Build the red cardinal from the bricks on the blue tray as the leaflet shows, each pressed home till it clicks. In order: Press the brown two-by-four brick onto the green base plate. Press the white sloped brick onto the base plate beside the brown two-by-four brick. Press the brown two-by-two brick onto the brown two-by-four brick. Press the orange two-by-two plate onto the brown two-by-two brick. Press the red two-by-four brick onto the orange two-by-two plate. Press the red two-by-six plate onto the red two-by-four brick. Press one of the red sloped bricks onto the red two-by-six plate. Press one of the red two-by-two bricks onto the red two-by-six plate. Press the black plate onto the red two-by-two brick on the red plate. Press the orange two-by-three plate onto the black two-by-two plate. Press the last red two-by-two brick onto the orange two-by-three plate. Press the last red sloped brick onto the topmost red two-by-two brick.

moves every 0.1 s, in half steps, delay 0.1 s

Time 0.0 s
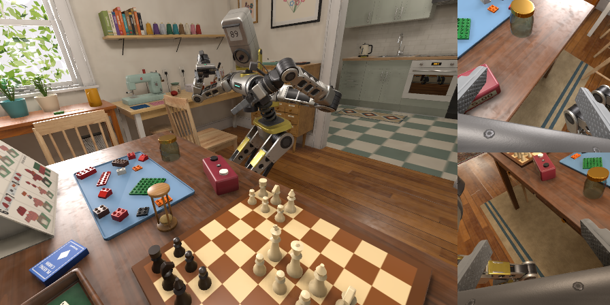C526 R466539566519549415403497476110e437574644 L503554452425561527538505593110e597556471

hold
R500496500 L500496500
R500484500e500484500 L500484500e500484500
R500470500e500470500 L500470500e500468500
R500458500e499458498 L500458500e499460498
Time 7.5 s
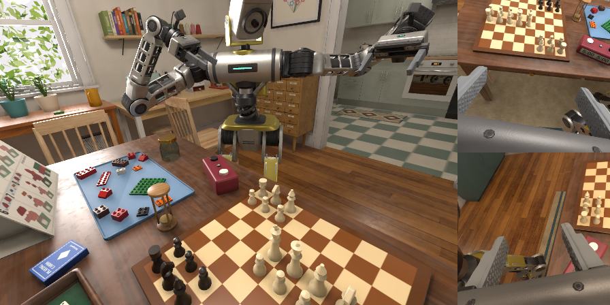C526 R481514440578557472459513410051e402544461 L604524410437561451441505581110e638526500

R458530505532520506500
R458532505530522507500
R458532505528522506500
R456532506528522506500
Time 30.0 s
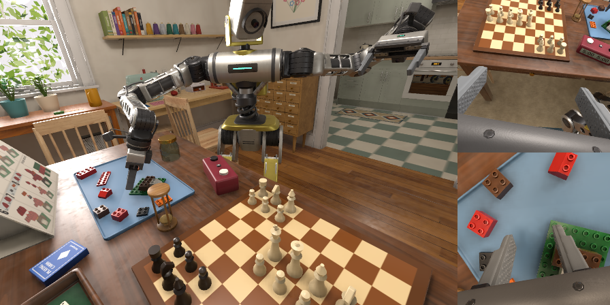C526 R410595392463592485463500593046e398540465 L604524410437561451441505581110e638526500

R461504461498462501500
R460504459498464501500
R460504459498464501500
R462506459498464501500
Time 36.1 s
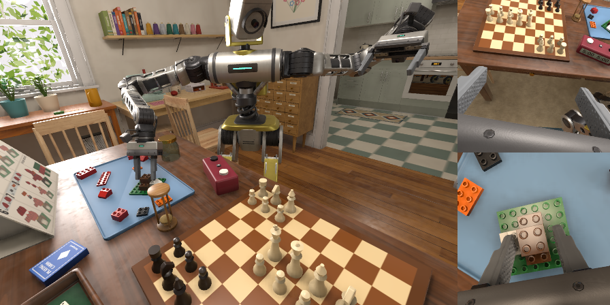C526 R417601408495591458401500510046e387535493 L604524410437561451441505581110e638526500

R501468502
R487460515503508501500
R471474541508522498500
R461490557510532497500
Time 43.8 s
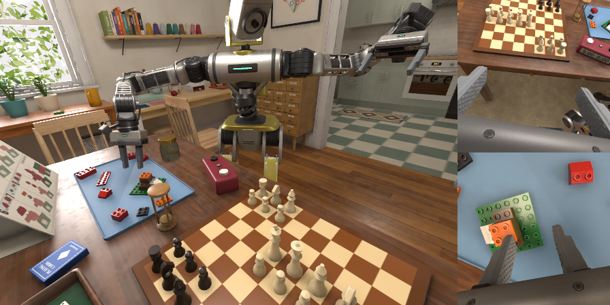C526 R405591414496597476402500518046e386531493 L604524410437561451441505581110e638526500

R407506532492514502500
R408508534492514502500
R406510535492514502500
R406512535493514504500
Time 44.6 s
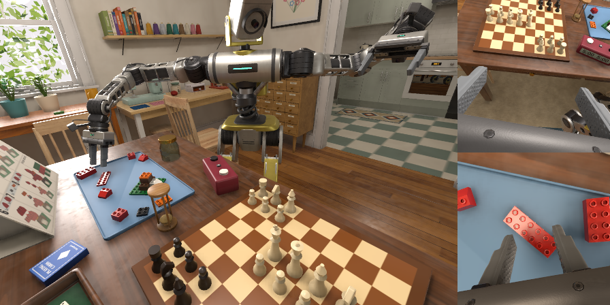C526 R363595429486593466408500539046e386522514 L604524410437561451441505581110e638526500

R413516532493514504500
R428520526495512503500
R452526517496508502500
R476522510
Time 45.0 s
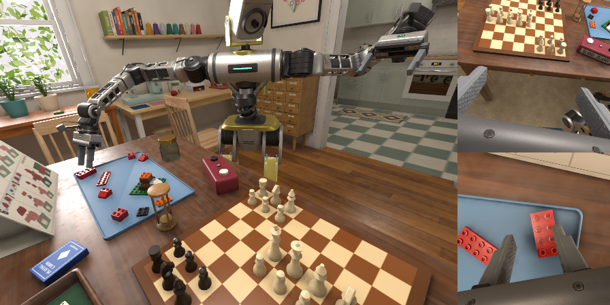C526 R346599435481591463412500547046e386521516 L604524410437561451441505581110e638526500

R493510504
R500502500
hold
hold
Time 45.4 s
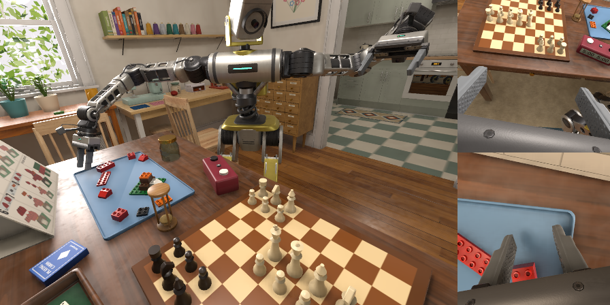C526 R344601436480591463412500548046e386522515 L604524410437561451441505581110e638526500

R514488511500502500500
R526480521502502499500
R524494522502502499500
R518516514
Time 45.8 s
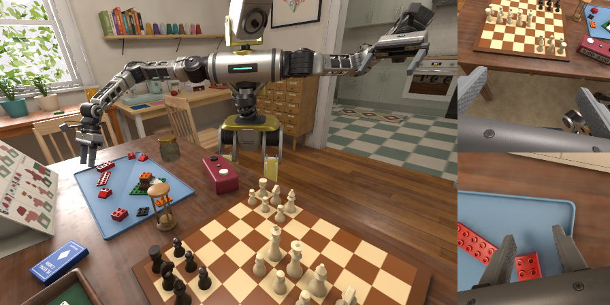C526 R348598439480591464413500549046e386520518 L604524410437561451441505581110e638526500

R510518506
hold
hold
R511492508
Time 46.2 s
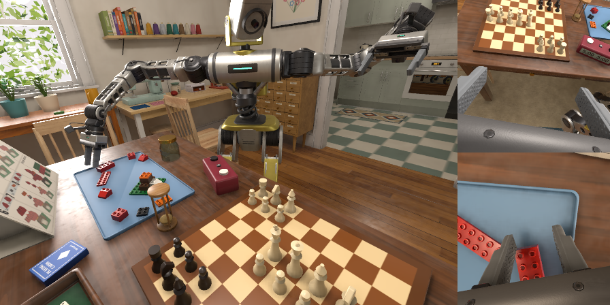C526 R349601440480591464413500549046e386519519 L604524410437561451441505581110e638526500

R523484520
R533484531
R539492534502502499500e511480537
R529508523e507490519
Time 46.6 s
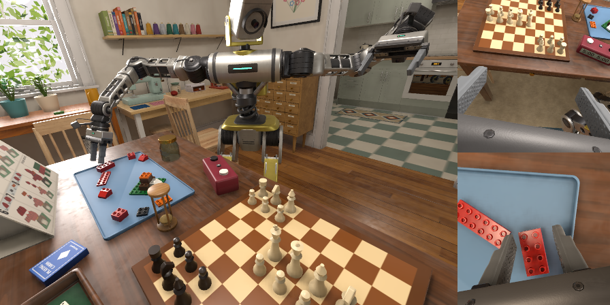C526 R355598445480591465413500549046e388515523 L604524410437561451441505581110e638526500

R514518511500500500500e501498502
R504518505e499502498
hold
hold
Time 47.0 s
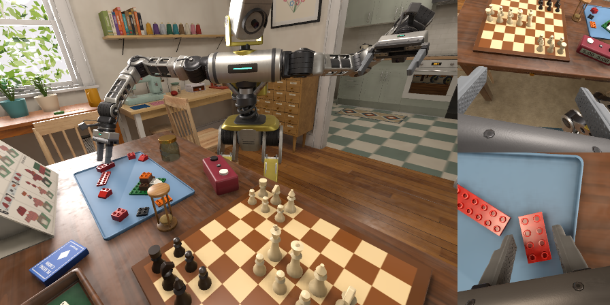C526 R358601448480591465413500550046e389514526 L604524410437561451441505581110e638526500

hold
R500512500
R500524500
R500526500
R500522500
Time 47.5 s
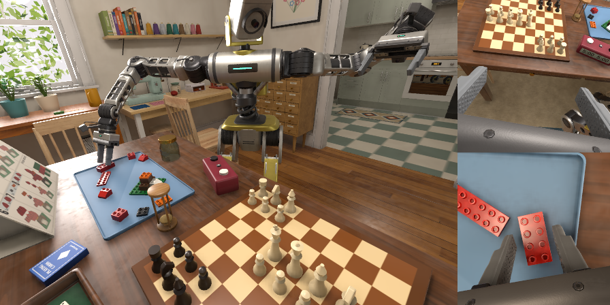C526 R358604447480591465413500550046e388515525 L604524410437561451441505581110e638526500

R500514500
hold
hold
hold
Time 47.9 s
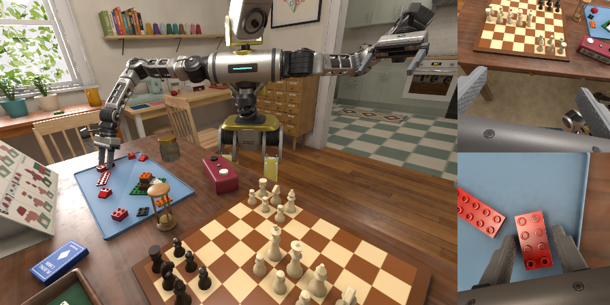C526 R358607447480591465413500550046e388516523 L604524410437561451441505581110e638526500

R500500500500500500460
R500500500500500500460
R500500500500500500469
hold
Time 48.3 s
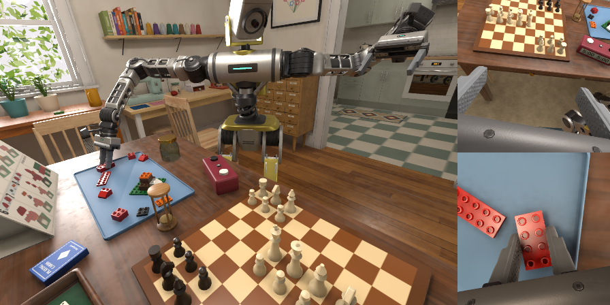C526 R358607447480591465413500550030e388516523 L604524410437561451441505581110e638526500

R505490496
R513472491500498500500
R532462480500492500500
R559466462500488500500
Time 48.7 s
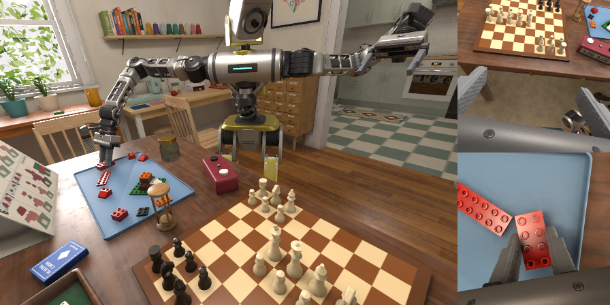C526 R360603446480591465413500548030e388515524 L604524410437561451441505581110e638526500

R577472449500484500500
R584476443500482500500
R584478445500484500500
R584480445499484498500
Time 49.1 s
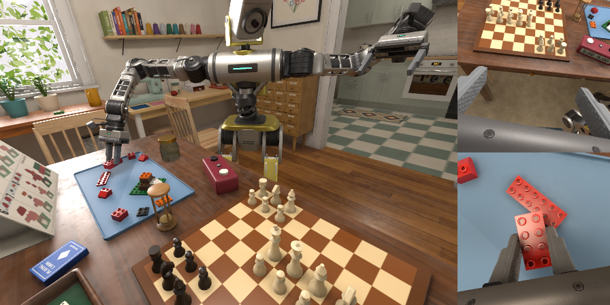C526 R377597435484591463407499538030e387516522 L604524410437561451441505581110e638526500

R584480445499482498500
R584480445500482500500
R584482445500484500500
R584482445500484500500
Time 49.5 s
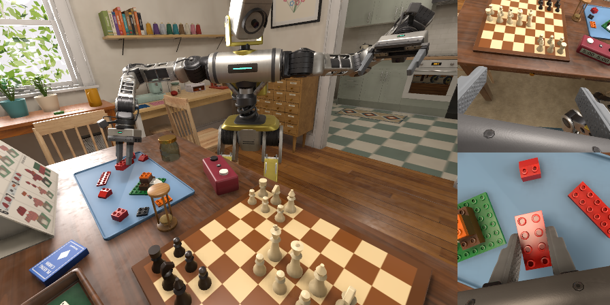C526 R395592423489591461403500525030e385522514 L604524410437561451441505581110e638526500

R584484443500484500500e499532434
R581486447500484500500e503528429
R567498456500486500500e506526439
R544514472499490498500e507520459
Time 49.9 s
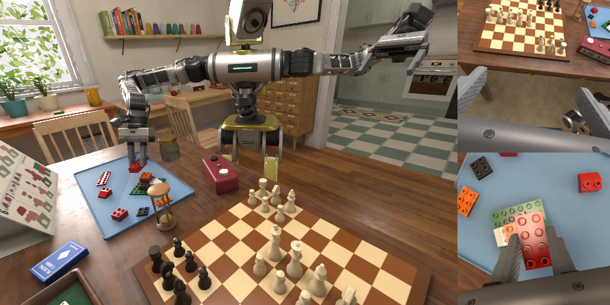C526 R413589411494591460401499513030e385529499 L604524410437561451441505581110e638526500

R520518486
R507510496
hold
hold
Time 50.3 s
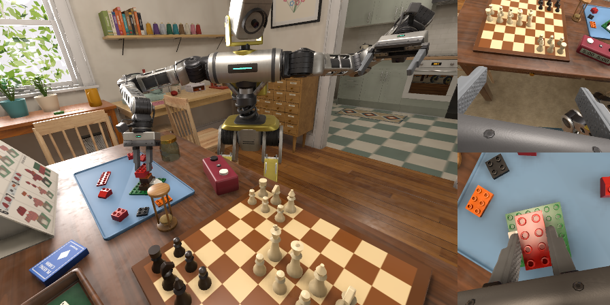C526 R418592408496591459401500511030e386532494 L604524410437561451441505581110e638526500

hold
R500502500
R500504500501500502500
R500506500
R500508500
R500514500
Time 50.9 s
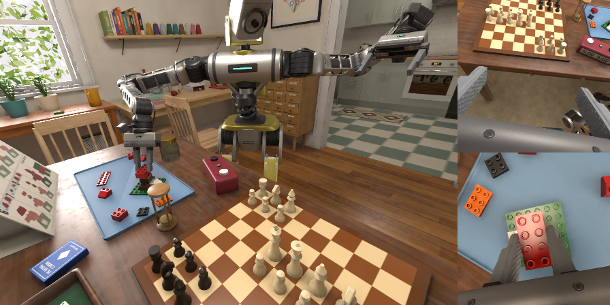C526 R418593408495591460401499510030e386533493 L604524410437561451441505581110e638526500

R500518500502500499500
R500528500
R501534502504500498500
R499534503
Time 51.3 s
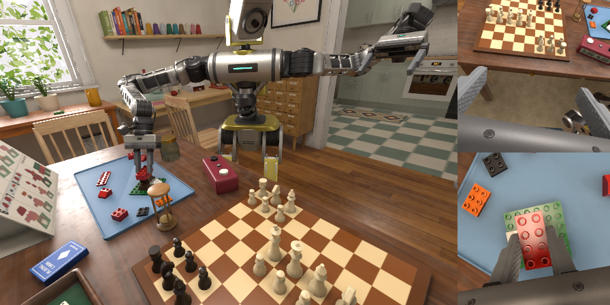C526 R418594408495591460401500511030e386533493 L605524410437561451441505581110e638526500

hold
R499524503
R501514502
R501512502
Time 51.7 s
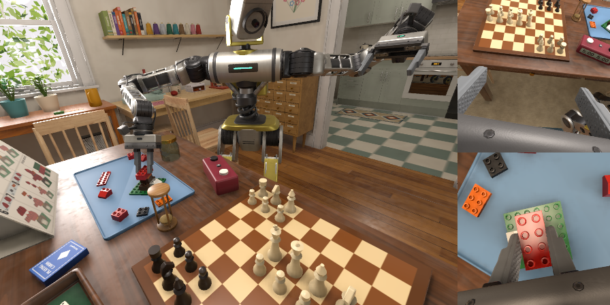C526 R418594408495591459401500511030e386533493 L605525411437561451441505581110e638526500

hold
R501512502502498499500
hold
hold
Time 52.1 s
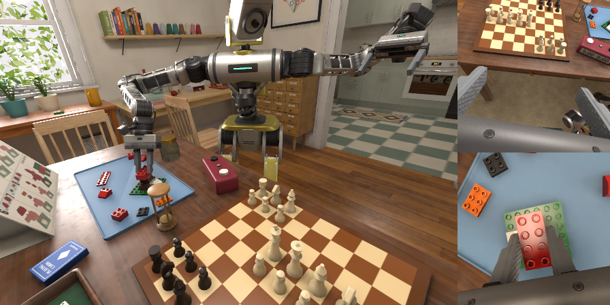C526 R418594408496591459401500510030e386533493 L605524410437561451441505581110e638526500

R501512502504500498516
hold
hold
R499500498500500500500
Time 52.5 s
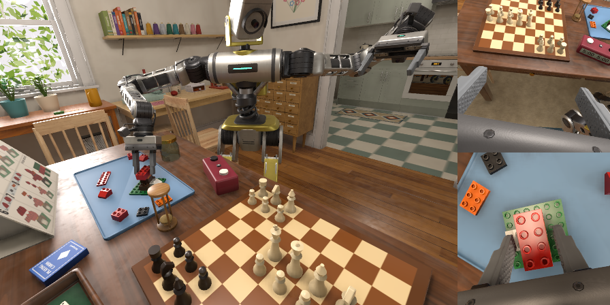C526 R418596408496592460401500510046e386534493 L604524410437561451441505581110e638526500

R500494500
R499472498
R492452502500498500500
R463454516500492500500
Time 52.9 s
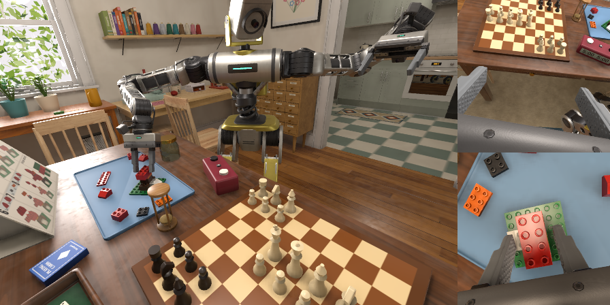C526 R417591408496592460401500510046e386533493 L604524410437561451441505581110e638526500

R430468530500484500500
R410490535500480500500
R405506538500480500500
R401516540500480500500
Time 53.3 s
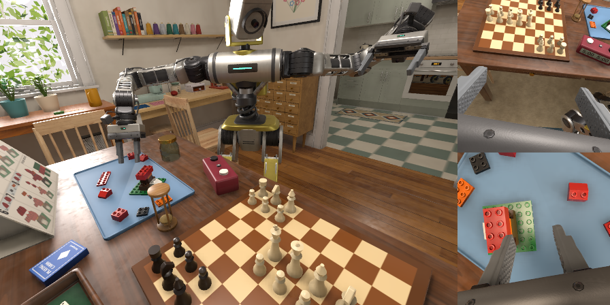C526 R402586415501592460400500498046e385526504 L604524410437561451441505581110e638526500

R401520540498478501500
R403524539498478501500
R405528538500478500500
R411540537500480500500
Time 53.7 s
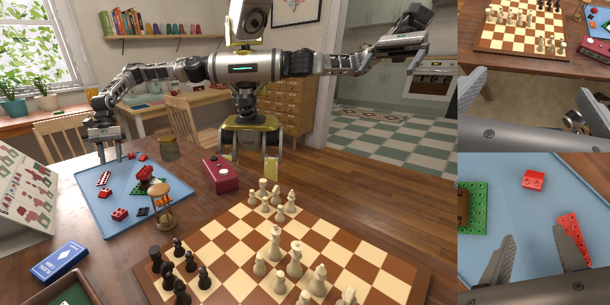C526 R380591423507591460402500483046e386522514 L604524410437561451441505581110e638526500

R425550533500482500500
R455554518
R483550506499496503500
R498532501
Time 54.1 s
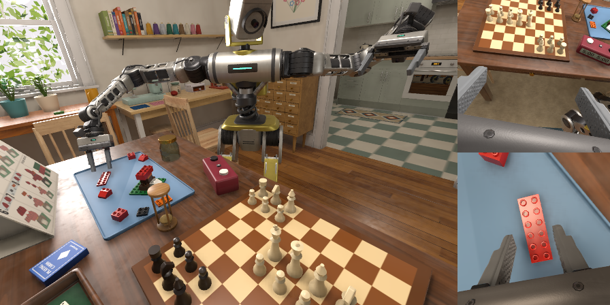C526 R367602429511591461404500473046e385523513 L604524410437561451441505581110e638526500

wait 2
R500500500
hold
R501508502
R503516501
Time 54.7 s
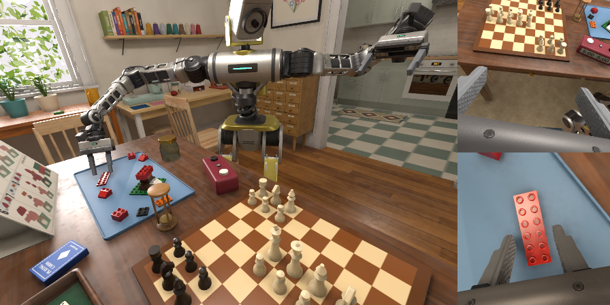C526 R367604429511591461404499473046e385524512 L604524410437561451441505581110e638526500

R502518499
R500516500
hold
hold
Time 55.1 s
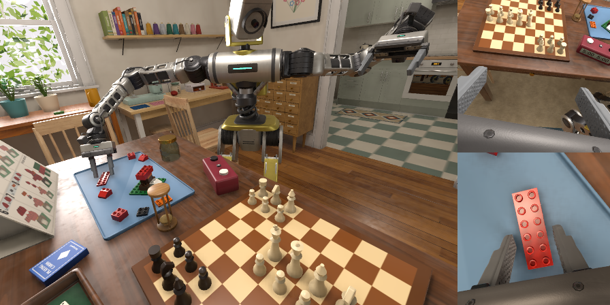C526 R367608429511591461404499473046e385526511 L604524410437561451441505581110e638526500

R500500500
hold
R500500500502500499460
R500500500502500499460
R500500500500500500461
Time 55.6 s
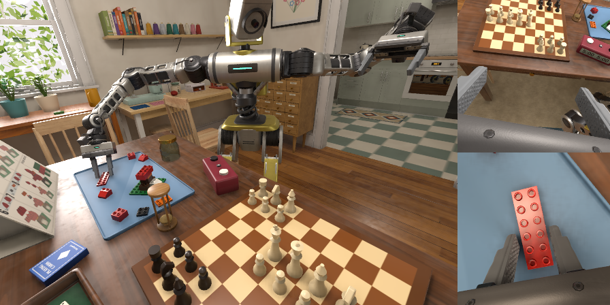C526 R367608429511592461404500473031e385526511 L604524410437561451441505581110e638526500

hold
R500496500
R500476500
R507452496
R531440487500506500500
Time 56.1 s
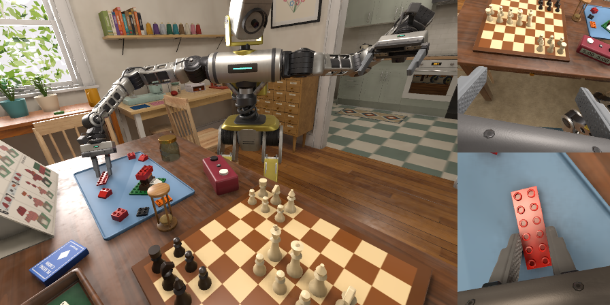C526 R367606429511592461404500473031e385525511 L604524410437561451441505581110e638526500

R559442475500512500500
R577452467500516500500
R586464462500520500500
R590472460499520498500
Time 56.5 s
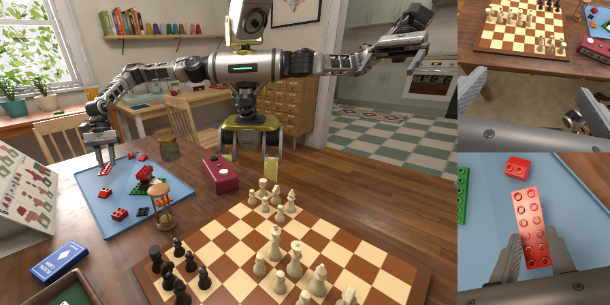C526 R378594424507592460402499480031e386522514 L604524410437561451441505581110e638526500

R592474459499520498500
R592478461499520498500
R592480461500520500500e498518445
R591482462500520500500
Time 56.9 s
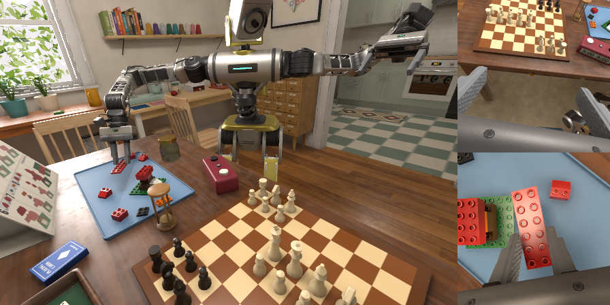C526 R398588416502591459400500495031e385525508 L604524410437561451441505581110e638526500

R584488463500520500500
R561506474501514497500
R535518485499508498500
R515518495
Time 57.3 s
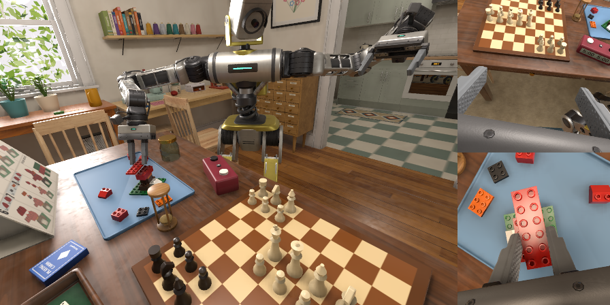C526 R416586408496591460400500508031e386530495 L604524410437561451441505581110e638526500

hold
hold
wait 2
R498502501
R498504501502502499500
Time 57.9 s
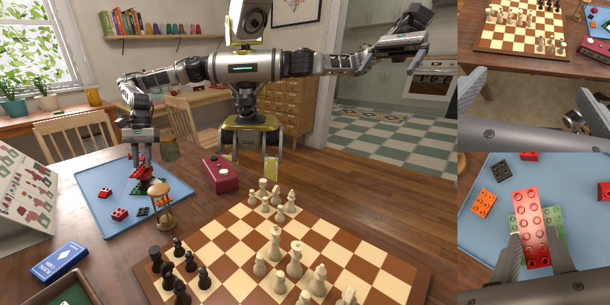C526 R418588407496591459400500510031e386531493 L604524410437561451441505581110e638526500

R500508500
R502510499
R500512500
R500520500
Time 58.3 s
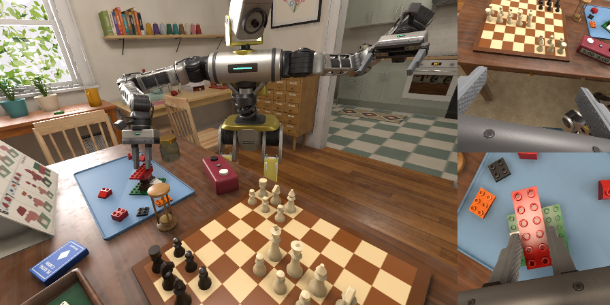C526 R417589407496591460401500510031e386532493 L604524410437561451441505581110e638526500

R501534502503500501500
R499546503504500500500
R499550503
R499544503
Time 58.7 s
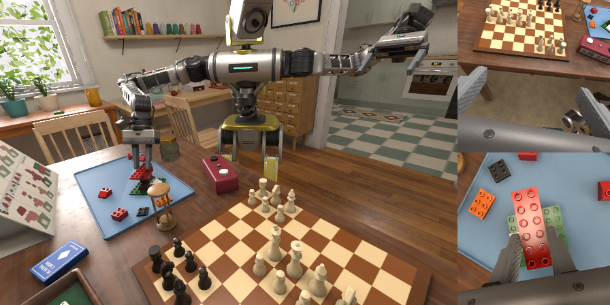C526 R417590407495591458401500511031e386532493 L605524411437561451441505581110e638526500

R501526502
R501514502506500499500
R501512502
hold
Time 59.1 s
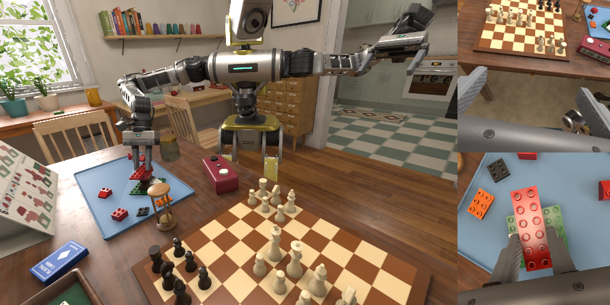C526 R417591407495591459401500511031e386532493 L605525410437561451441505581110e638526500

hold
hold
R501500502502498499500
R501492502
R500490500500500500500
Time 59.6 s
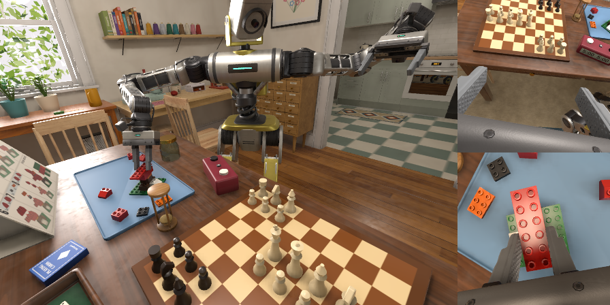C526 R417590407496591460400500510031e386532493 L604524410437561451441505581110e638526500

hold
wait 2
R500502500
R500504500
R500508500498500501500
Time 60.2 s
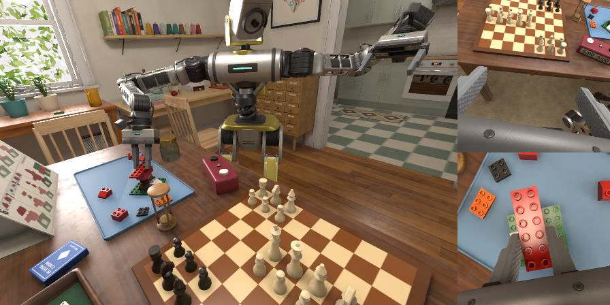C526 R417589407496591459401500510031e386532493 L604524410437561451441505581110e638526500

R500510500
R500512500
R500518500503500501500
R500532500504500500500
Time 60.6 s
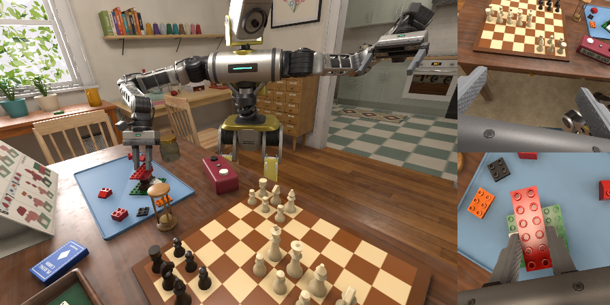C526 R418591408496591459401500510031e386532493 L604524410437561451441505581110e638526500

R500546500
R499548503
R499546503
R498534501
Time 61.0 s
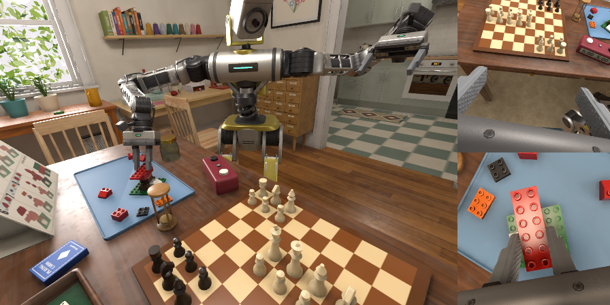C526 R418591407496591458401500510031e386533493 L605524411437560451441505581110e638526500

R498520501504500500500
R498518501
R500516500
hold
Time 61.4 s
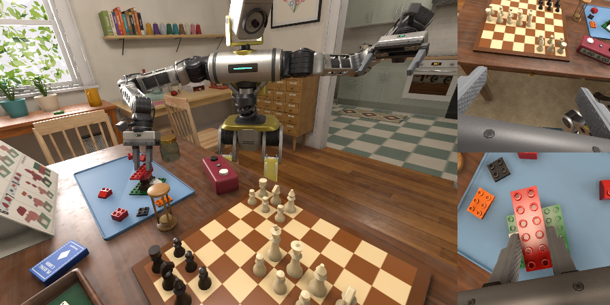C526 R418591407495591458401500510031e386533493 L605524410437561451441505581110e638526500

R500516500503500501500
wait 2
R500532500504500500500
R500546500
R499550503
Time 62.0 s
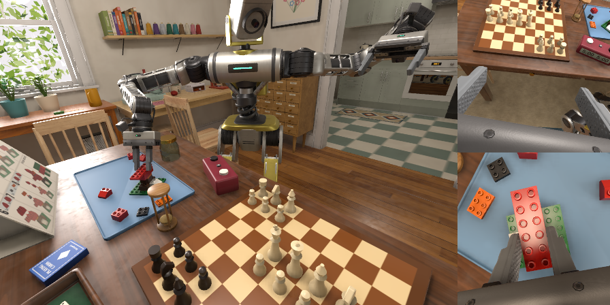C526 R418591407495591459401499511031e386533493 L605524411437561451441505581110e638526500

R499546503
R499530503
R499512503504498500500
R500510500
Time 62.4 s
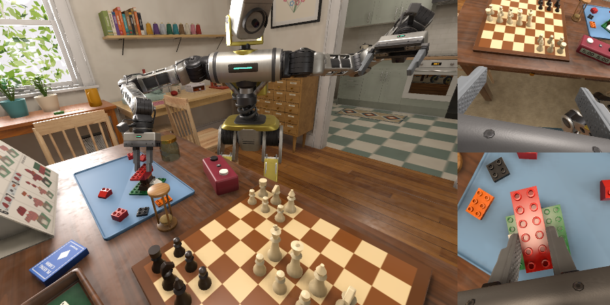C526 R418592407495590458401499511031e386533493 L605524411437561451441505581110e638526500

R500508500
hold
hold
R501508502503500501515
hold
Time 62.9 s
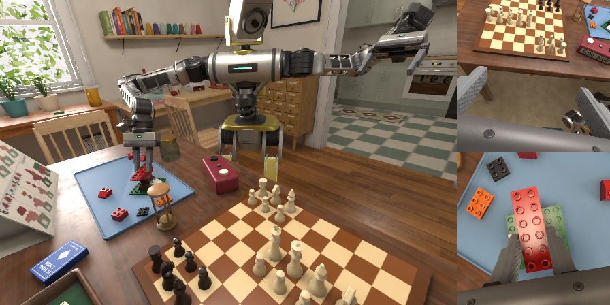C526 R418592407495591458401499510031e386533493 L604524410437561451441505581110e638526500

R500508500
hold
R500488500
R500466500
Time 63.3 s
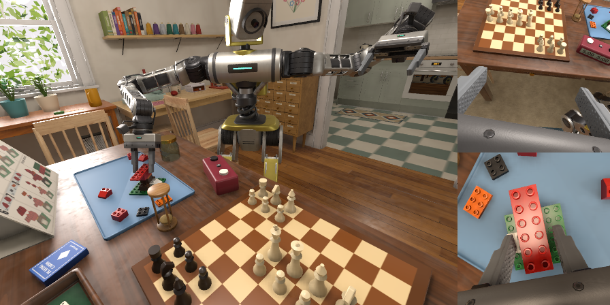C526 R418593407495591459401499510046e386534493 L604524410437561451441505581110e638526500

R487450497500502500500
R462450492500506500500
R437470484502510499500
R420504477501512497500
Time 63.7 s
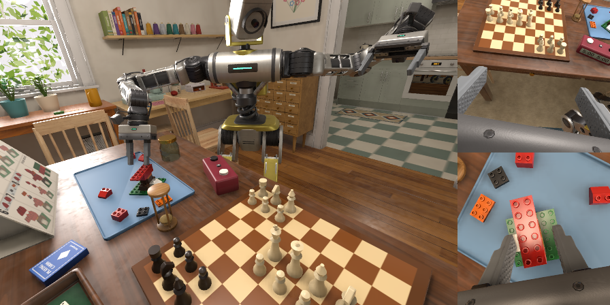C526 R414584407494591459401499512046e386531494 L604524410437561451441505581110e638526500

R412530474500514500500e499496498
R411540477500514500500e501502493
R418542478500514500500
R426552481500512500500
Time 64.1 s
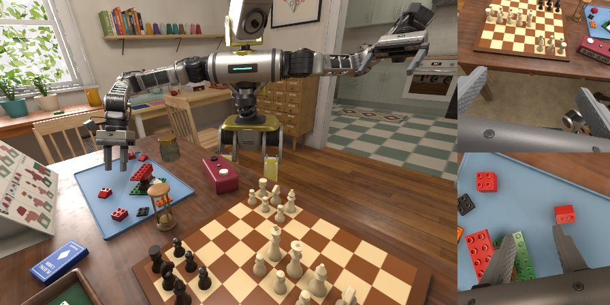C526 R395588401491591461402500522046e386530493 L604524410437561451441505581110e638526500

R444554485500508500500
R471550494500504500500
R492536497
R499516498
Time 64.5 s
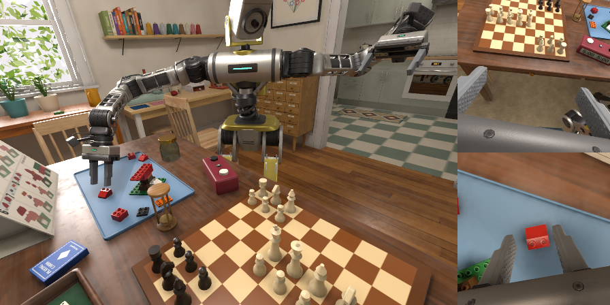C526 R383599399489592462404500528046e387534490 L604524410437561451441505581110e638526500

R500504500
hold
hold
hold
R500512500500502500500
